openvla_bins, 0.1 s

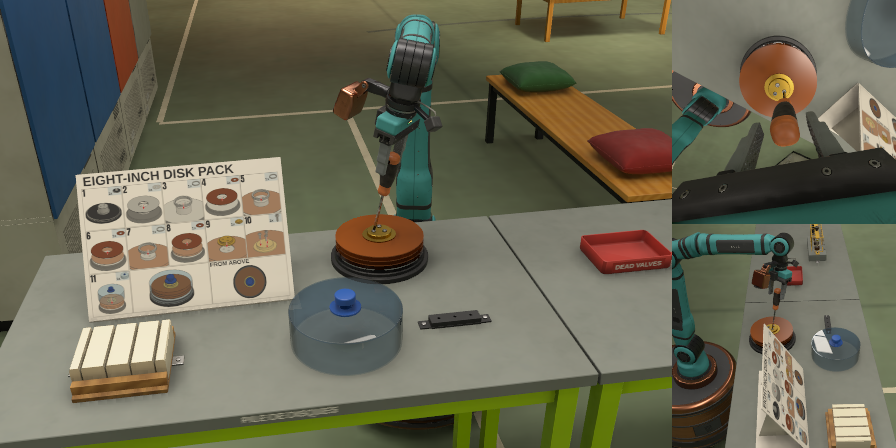R 112 -129 1441, -15 80 58, -54 42 -73, 56. Base. Camera 814, -3 -88 -47

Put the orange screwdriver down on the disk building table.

128 128 128 129 128 128 38 128 128 128
